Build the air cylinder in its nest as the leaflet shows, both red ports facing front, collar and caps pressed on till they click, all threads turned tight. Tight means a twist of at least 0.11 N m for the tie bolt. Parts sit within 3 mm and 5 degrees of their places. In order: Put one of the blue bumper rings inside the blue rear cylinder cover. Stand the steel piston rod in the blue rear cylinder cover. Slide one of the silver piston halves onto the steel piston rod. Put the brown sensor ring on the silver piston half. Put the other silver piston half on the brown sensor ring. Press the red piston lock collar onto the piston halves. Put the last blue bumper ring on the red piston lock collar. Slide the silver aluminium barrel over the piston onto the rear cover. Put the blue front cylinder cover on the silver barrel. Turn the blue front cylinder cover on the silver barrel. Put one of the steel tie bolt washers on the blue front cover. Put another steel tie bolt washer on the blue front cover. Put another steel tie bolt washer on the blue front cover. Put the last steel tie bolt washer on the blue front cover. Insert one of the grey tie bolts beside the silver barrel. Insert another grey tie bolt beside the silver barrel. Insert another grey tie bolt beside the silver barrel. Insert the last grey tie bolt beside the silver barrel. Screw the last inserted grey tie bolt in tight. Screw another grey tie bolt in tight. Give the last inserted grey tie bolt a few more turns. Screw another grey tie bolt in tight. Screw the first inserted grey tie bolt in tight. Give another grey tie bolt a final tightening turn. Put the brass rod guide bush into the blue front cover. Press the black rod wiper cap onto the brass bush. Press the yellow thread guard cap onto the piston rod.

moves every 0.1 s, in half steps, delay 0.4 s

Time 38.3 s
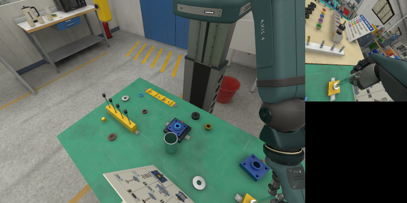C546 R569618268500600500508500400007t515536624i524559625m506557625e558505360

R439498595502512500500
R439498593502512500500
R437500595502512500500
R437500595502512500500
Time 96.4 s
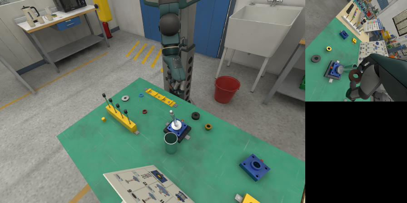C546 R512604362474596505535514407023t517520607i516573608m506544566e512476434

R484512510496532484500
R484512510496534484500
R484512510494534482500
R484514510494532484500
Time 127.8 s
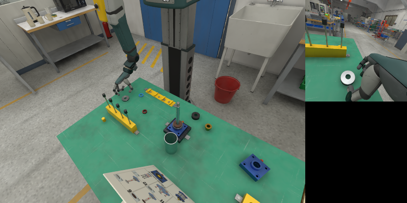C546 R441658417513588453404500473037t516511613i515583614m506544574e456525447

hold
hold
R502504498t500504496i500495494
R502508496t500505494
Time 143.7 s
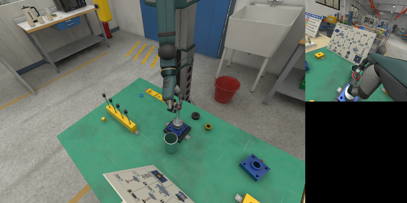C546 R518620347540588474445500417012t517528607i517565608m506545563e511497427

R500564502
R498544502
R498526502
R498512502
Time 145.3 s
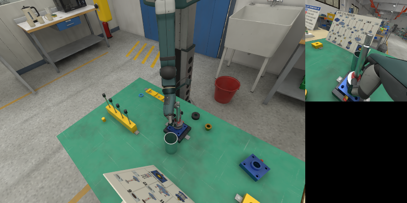C546 R518644347540588474444500417012t517528606i517565608m506545563e511520425

R500522502t501519491
R502522502
hold
R502522502
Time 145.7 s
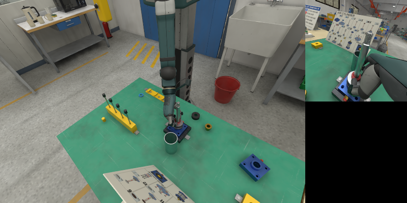C546 R518644347540588473444500417012t517528606i517565608m506545564e511521425

hold
hold
hold
R500502496500500500500
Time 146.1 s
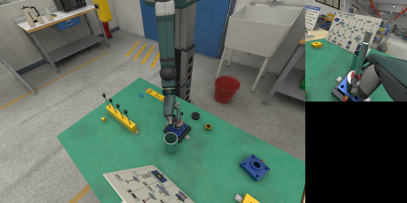C546 R518645347540588473444500417012t519528606i520565608m506545563e511522425

hold
hold
hold
R500500500
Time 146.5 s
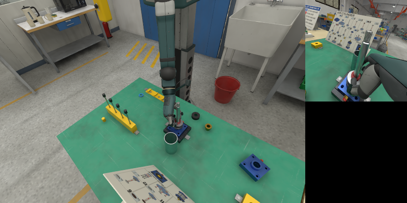C546 R518645347540588473444500417012t519528606i520565608m506545563e511522425

hold
hold
hold
hold
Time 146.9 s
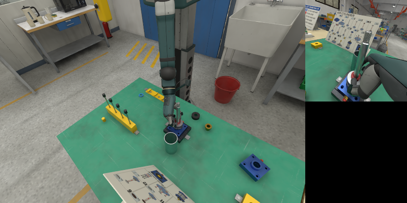C546 R517645347540588473444500417012t518528606i519565609m506545563e511521425

R500500500
Rt502519491i502480488
hold
hold
Rt501512495i501487493
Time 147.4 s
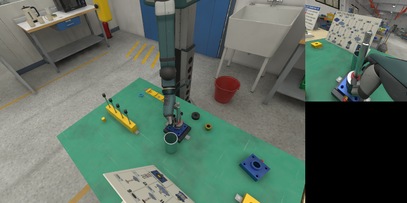C546 R517644347540588473444500417012t518528607i519565609m506545563e511521425

Rt500502499i500498499
Rt500498500i500502500
Rt500496500i500504500
Rt499492500i499509499m500500502
Rt499492500i498508499m500499506
Rt499497500i498505499
Ri499501500m500500506
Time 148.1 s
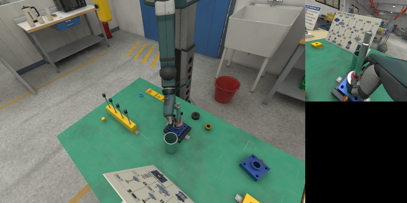C546 R518644347540588473444500417013t517528607i519565609m506545563e511521425

Ri499499500m500500506
Rm500500505
hold
hold
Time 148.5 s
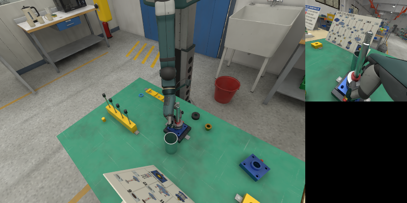C546 R518644347540588473444500417024t517519607i518574608m506544567e511521425

R486496512502502500500t500499500i500501500m500500501
R472492526504506500500
R456482544502508500500
R445476559500510500500
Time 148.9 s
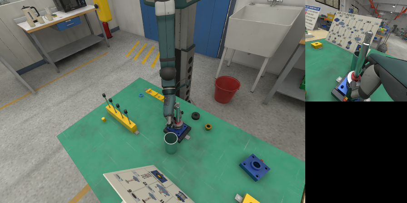C546 R518644347540588473444500417023t516521607i517573608m506544573e511521425

R443490573500512500500
R447512583500512500500
R449522585500512500500
R447524585502514500500
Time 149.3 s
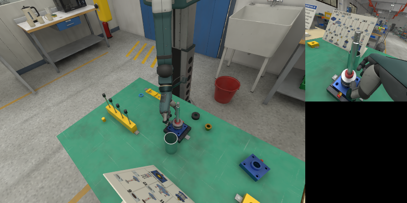C546 R512643352539588473441501419024t516520607i517574608m506544574e508516425

R447524587502514500500
R447524587500516500500
R447522585500516500500
R447522587500518500500
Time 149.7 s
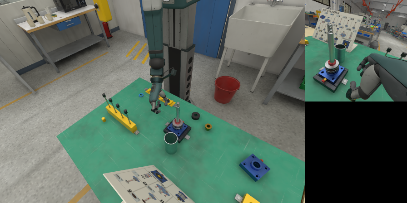C546 R500643369536588469434500425024t516520607i517574608m506544574e500512426

R447524587500518500500
R447524585500518500500
R447524587500520500500
R447522587500522500500
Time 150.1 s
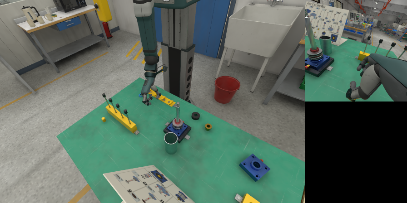C546 R488648387533588465426501433024t516520607i517574608m506544574e490515428

R447522585500522500500
R451520579500522500500
R461516564500518500500
R472512544502512500500
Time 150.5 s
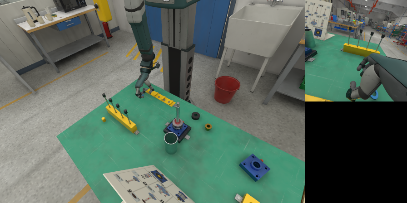C546 R477653406527588461417501444024t516520607i517574608m506544574e479521432

R484506524502506500500
hold
hold
hold
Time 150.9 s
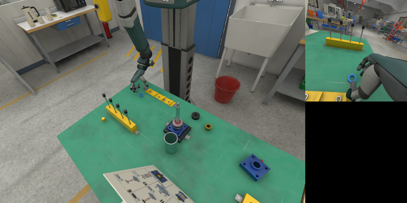C546 R468657420522588457410501456024t516520607i517574608m506544574e468527439

R502512482498496502500
R506524464498492502500
R508528462498492500500
R508526472500494500500
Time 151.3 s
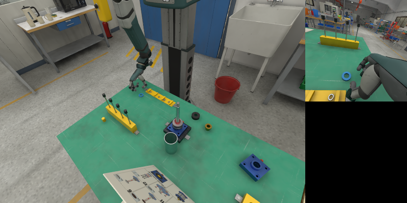C546 R465658424520588457408501460024t516520607i517574608m506544574e466528440

R506516486
hold
hold
Rt504498501
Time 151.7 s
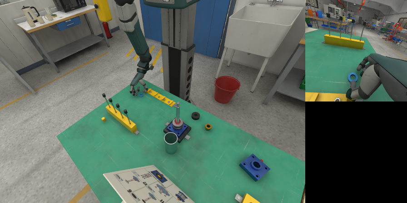C546 R466663418521588457410500456024t516520607i517574608m506544574e469532439

Rt505503501i500495500
R490508504
R488504504t505503501i501495500
Ri501495500
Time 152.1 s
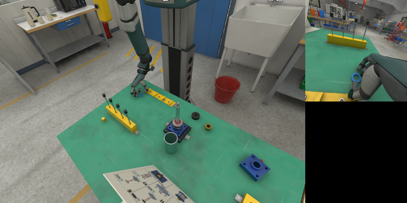C546 R468663417523588458411501454022t512522605i517574608m506544574e471532438

Rt500503500i501495500
R494500506i500495500
Rt499503500i500495500
Rt499503500i500495500
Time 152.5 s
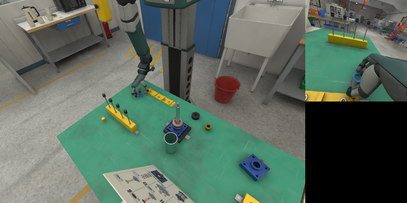C546 R468663416523588458411501454018t517524606i517569608m506544574e471532438

Rt500503500i501495500
Rt500503500i501495500
Rt500503500i501495500
Rt500504500i500495500
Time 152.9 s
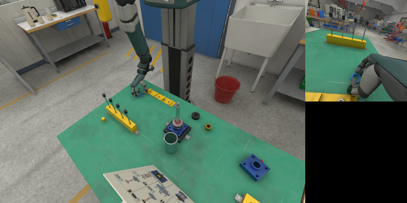C546 R467663417522588458411500455011t518528606i518563608m506544574e470532438

Rt500504500i500495500
Rt500504500i500495500
Rt500504500
hold
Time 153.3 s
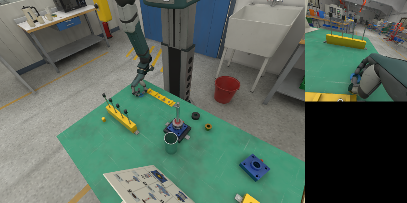C546 R467663417522588457411500455004t518532606i519557608m506544574e470532439

Rt500503500i500498499
Rt500503500
Rt500504500
Rt500505500
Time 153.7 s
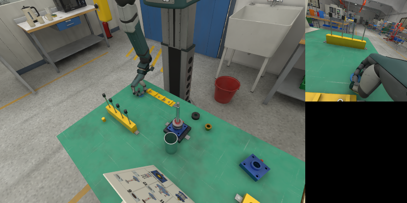C546 R467663417522588457411500455000t518536607i519552608m506544574e470532439

Rt500501499i500498499
Rt500501498m500500499
Rt500495501i500503500
Rt499488501i498514500m499500500
Rt499484500i497522500m500500501
Rt499484499
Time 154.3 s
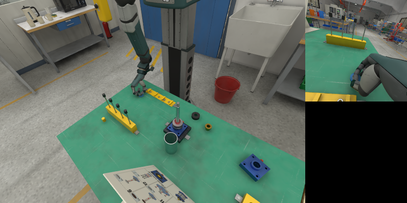C546 R467663417522588457411500455000t517540607i519552608m506544574e470532439

hold
Rt500493500
Rt500494500
Rt500495500
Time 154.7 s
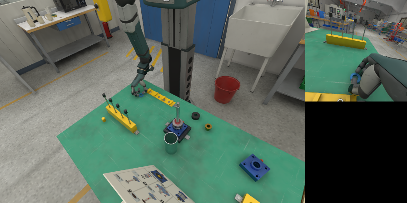C546 R467663417522588457411500455013t517527607i517567608m506543574e470532439

hold
Rt500498500
hold
hold
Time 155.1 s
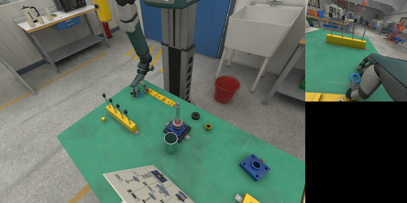C546 R467663417522588457411500455024t517520606i516574608m506544574e470532438

R496484516500504500500t501501500
R490468532498508500500
R490464534498508500500t500502500
R492472530500506500500t499502500
R496484516
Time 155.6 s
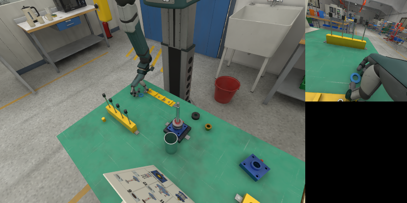C546 R467663417522588457411500455026t517517606i516574608m506544574e470532439

hold
R500500500
hold
hold
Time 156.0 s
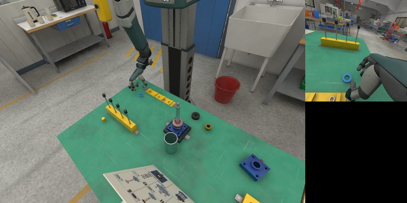C546 R465656423519588456409500460025t517519606i516574608m506544574e466527440

hold
R498498500
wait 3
R504518484500498500500
R508534468500494500500
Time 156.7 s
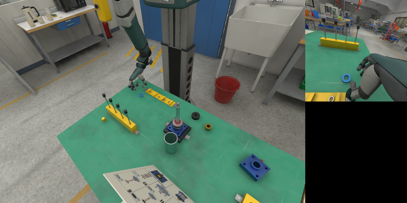C546 R465655424519588456408500460024t517520606i516574608m506544574e465526440

R510540466500492500500
R510534472500494500500
R506520486500496500500
hold
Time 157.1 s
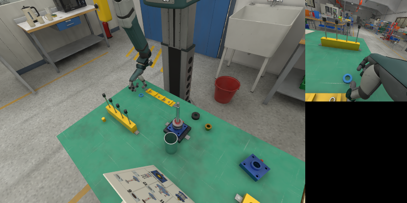C546 R465658422520588456409500459024t517520606i516574608m506544574e466528440

hold
Rt502499501
Rt504503501i501495500
R492506504t502503501
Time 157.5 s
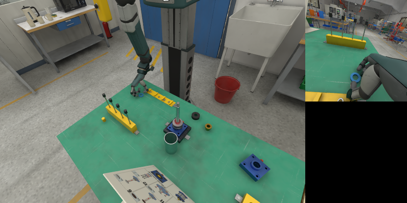C546 R467663417522588457411500455023t515520606i516574608m506544574e470532438

R492502506t500505500i501495499
Ri500495500
R494500504t499504500i500495500
Ri501495500
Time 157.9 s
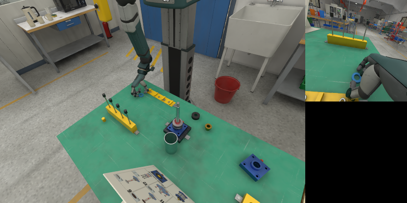C546 R468663416523588458411501454022t518521606i517572608m506544574e471532438

Rt499503500i501495500
Rt499503500i500495500
Rt499503500i500495500
Rt500504500i501495500
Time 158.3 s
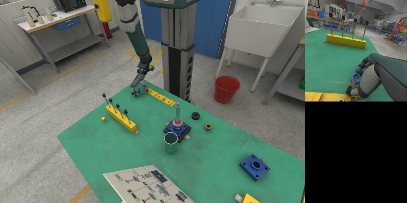C546 R467663417522588457411500455015t518525606i517565608m506544574e470532438

Rt500504500i501495500
Rt500504500i500495500
Rt500504500i500495500
Rt500504500i500495500
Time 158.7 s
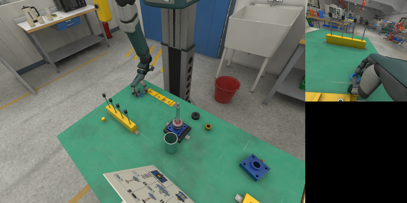C546 R467663417522588457411500455008t517529607i518560608m506544574e470532439

Rt500504500
Rt500504500
Rt500504499
R500502500t500504499
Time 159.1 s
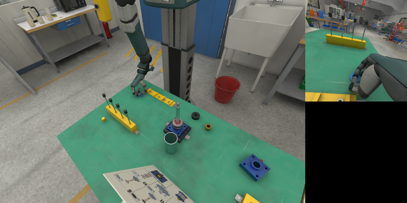C546 R467663417521588457411500455000t517534607i519554608m506543574e470532439

Rt500504500
Rt500504500
Rt500500499i500498499
Rt501501498i501497498m500500499
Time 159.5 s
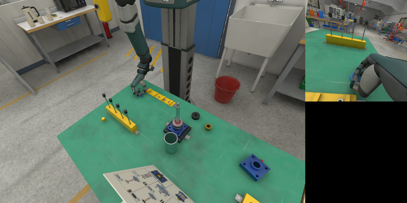C546 R467663417521588457411500455000t517538607i519552608m506543574e470532439

Rt500495501i500503499
Rt499488501i498515500m499500500
Rt499484500i497522500m500500501
Rt499483501i497519500
Rt499486499
Rt500488500
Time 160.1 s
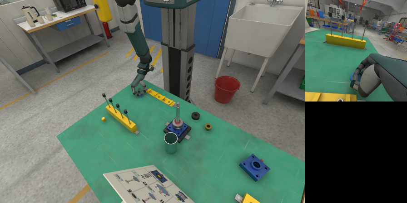C546 R467663417521588457411500455000t518539606i519552608m506543574e470533439

Rt500489500
Rt500490500
hold
Rt500497499
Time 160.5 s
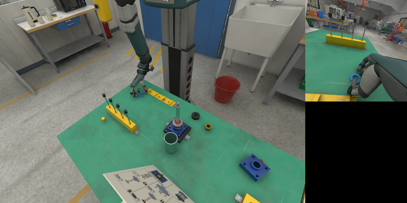C546 R466663416521588457411500455018t516525606i516573608m506543574e470532439

Rt500498499
Rt500500499
R500496502500500500500t500500498
R494482516500504500500t500501498
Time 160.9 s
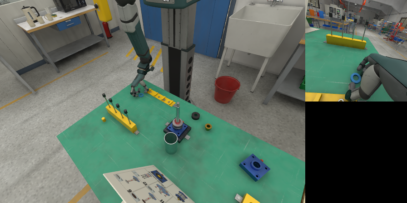C546 R467663417522588457411500455028t518516607i516574608m506543574e470532438

R490468532500506500500t499502499
R490466536500508500500t499502500
R492472530500506500500t499502500
R496482516
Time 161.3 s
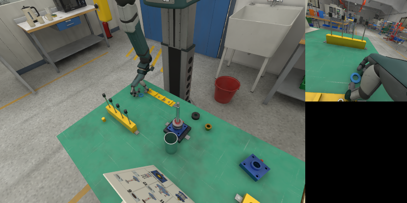C546 R467663417522588457411500455028t518516607i516574608m506543574e470532438

R498494504t499501500
hold
hold
hold
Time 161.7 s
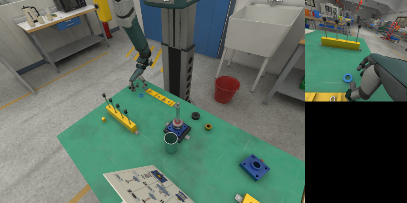C546 R465656424520588456409500460026t517519606i516574608m506543574e466527440

Rt514505503i500507503m499500505
Rt537525501i501532507m498511531
Rt549546490i503551502m497554551
Rt539561475i508557488m498598530
Rt510563466i508536485m500599496
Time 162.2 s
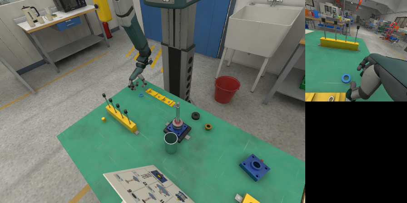C546 R465655424519588457408500460024t516520606i516574608m506543574e465526440

Rt490545473i508518487
Rt486523485i504504496m501513491
Rt494502501i499492508m500493506
Rt496487510i491461525m499454521
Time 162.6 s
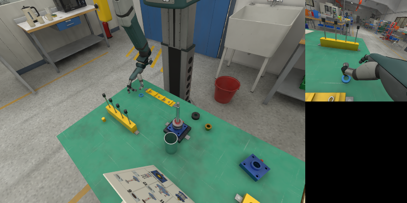C546 R465655424519588457408500460034t566558601i519624612m503590627e465526440

Rt489472514i490429527m500413500
Rt476460509i494421515m502408464
Rt468456497i499446503m503440453
Rt475468495i501474497
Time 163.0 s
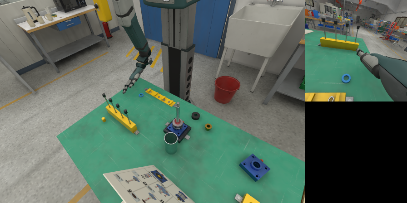C546 R465655424519588457408500460026t560602574i526639602m504645610e465526440

Rt486482495i501493499m500497490
Rt494495497i500498500m500499494
Rt498498498i500497499m500500495
R500496496506496500500t498498499i500497499
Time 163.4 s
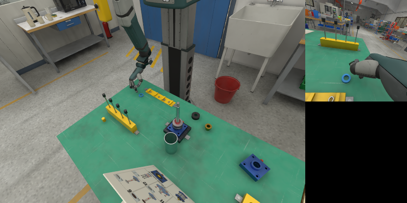C546 R465655424519588457408500460000t537564587i516559627m506546589e465526440

R498494492512490500500t498498498i501496499
R498492488520484502500
R498490486524480502500t499499499
R498488486524478502500
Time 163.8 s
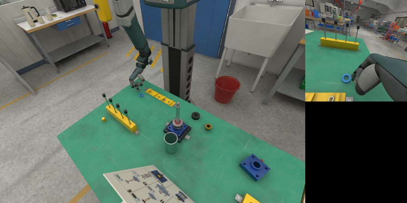C546 R465655424519588457408500460000t523547582i516552626m506543576e465526440

R498488486524476504500
R500490486522474504500
R500492484522474504500
R500492484520472506500
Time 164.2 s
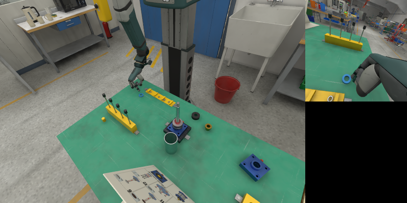C546 R464654422522593471413505451000t521545580i517549625m506543575e466519439

R500492488518470506500
R500492488516470506500
R500492490516472506500
R500492490514472508500
